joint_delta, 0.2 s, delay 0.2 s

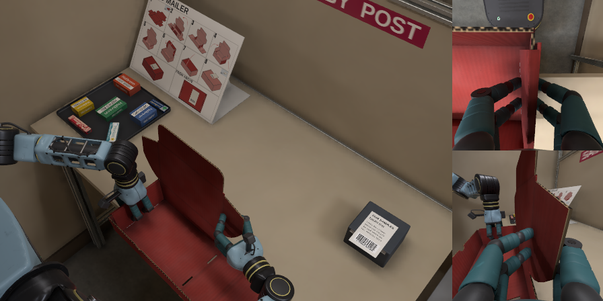R joints 14 43 -30 79 142 -61 -15, 494 -152 943, 28 96 -3, 96 -28 -1, 0, tips 19 3 126, 19 15 129, -19 12 131, -19 0 129. L joints 39 30 -64 100 48 -92 -34, 414 97 830, 0 -2 -100, 4 100 -2, 12, tips 18 14 127, 19 -14 127, -19 -15 127, -19 13 129. Torso joints 753. Base. Camera 44 -576 1919, 48 44 -76, 67 -74 0

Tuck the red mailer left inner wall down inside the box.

R502504493499491505508500t500515491i500467479m500467477r500531474 L469546543524552561461488t500484492i500524488m500523488r500469479 B500500500
